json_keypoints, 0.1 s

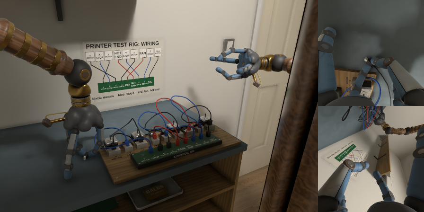R 583 -326 254, 33 94 0, 0 0 100, 24, tips 0 -21 179, 146 0 157, 0 22 178, -146 0 157. L 535 290 6, 0 1 -100, 59 81 1, 7, tips 0 12 179, 128 0 170, 0 -14 179, -128 0 170. Base. Camera -176 386 451, 82 -44 -37, -47 -88 1
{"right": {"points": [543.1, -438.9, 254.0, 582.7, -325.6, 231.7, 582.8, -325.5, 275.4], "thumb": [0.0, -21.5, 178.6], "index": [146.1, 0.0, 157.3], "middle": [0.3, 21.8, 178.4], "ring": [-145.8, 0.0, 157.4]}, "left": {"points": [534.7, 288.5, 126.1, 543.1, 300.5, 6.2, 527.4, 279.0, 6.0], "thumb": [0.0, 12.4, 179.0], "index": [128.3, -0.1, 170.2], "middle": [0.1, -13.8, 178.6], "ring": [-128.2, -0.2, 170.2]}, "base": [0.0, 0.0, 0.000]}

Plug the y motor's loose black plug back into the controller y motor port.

{"right": {"points": [543.3, -438.8, 254.0, 582.8, -325.6, 231.7, 583.0, -325.5, 275.4], "thumb": [0.0, -21.5, 178.1], "index": [146.1, 0.0, 157.2], "middle": [0.3, 22.4, 178.6], "ring": [-145.5, 0.0, 157.8]}, "left": {"points": [535.4, 289.4, 130.5, 541.1, 297.8, 10.5, 529.5, 281.5, 10.5], "thumb": [0.0, -5.6, 168.0], "index": [120.3, -0.1, 175.2], "middle": [0.2, 11.2, 162.6], "ring": [-120.2, -0.2, 174.2]}, "base": [0.1, -0.1, 0.000]}
